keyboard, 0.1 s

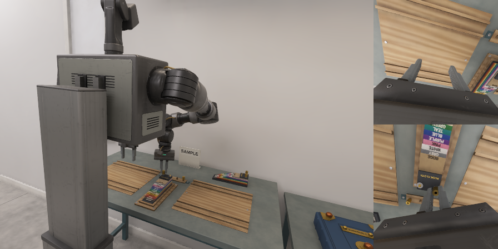R -96 495 1037, 0 100 0, -100 0 -5, 14. L -321 464 1121, 0 100 0, 93 0 -37, 68. Base. Camera 1437, 1 21 98, 100 -7 0

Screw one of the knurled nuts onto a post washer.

R> q11 z15
